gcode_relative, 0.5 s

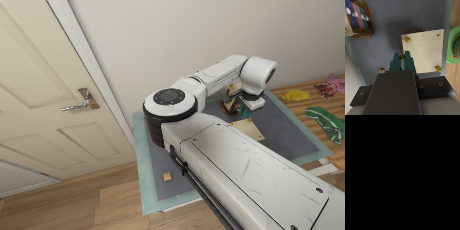R 780 -220 215, -2 -24 -97, -100 -5 4, 12. Base. Camera 514 176 679, 58 -15 -80, -26 -97 0

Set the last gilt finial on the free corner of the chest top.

G91 G1 X-85.2 Y-28.2 Z-7.1 A-6.8 B-2.4 C-28.0 S0.0
